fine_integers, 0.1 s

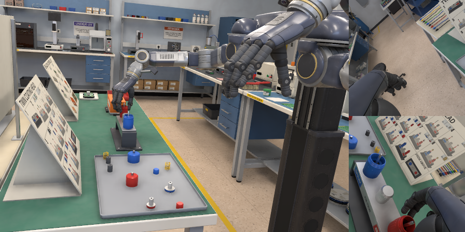R 477 -461 976, 0 0 -100, 81 58 0, 40, tips 15 19 125, 24 74 125, 7 74 126, -10 40 66, -21 39 59. L 361 380 1227, 0 0 -100, -100 0 0, 96, tips 15 12 123, 21 -106 124, 4 -106 125, -13 -107 122, -28 -104 102. Base. Camera 664 867 1314, -29 -92 -26, -96 28 8
47702,-46119,97648,-14311,-27933,-17,4010,1489,1917,12455,2387,7440,12514,668,7412,12554,-994,4009,6574,-2107,3937,5943,36110,37964,122663,22164,-22261,-56,9600,1509,1201,12308,2107,-10568,12423,400,-10622,12529,-1251,-10690,12154,-2811,-10439,10221,0,0,0

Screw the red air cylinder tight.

47724,-46112,97570,-7658,-30423,-6,4036,1476,1927,12455,2389,7444,12512,670,7411,12554,-996,4006,6530,-2165,3937,5933,36143,37964,122635,22162,-22260,-72,9600,1509,1201,12308,2107,-10566,12423,400,-10620,12530,-1251,-10690,12154,-2811,-10438,10221,6,1,-1
